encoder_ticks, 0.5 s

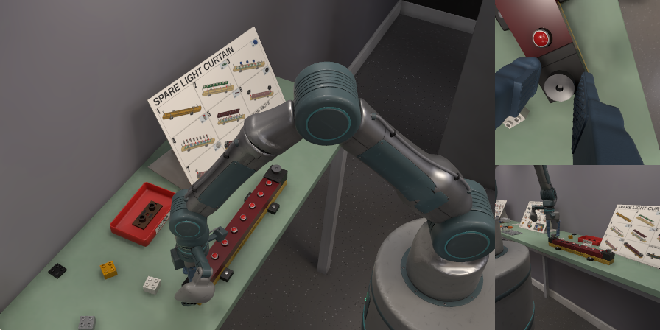R joints -23 39 106 -1 35 -21, 522 209 66, 0 -1 -100, -71 70 -1, 36. Torso joints 245. Base. Camera 75 899 1276, 30 -64 -71, -91 -42 0
1783,2490,3259,2037,2441,1808,36,245,0,0,2048

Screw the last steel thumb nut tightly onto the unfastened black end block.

1802,2480,3281,2043,2429,1037,36,245,0,0,2048
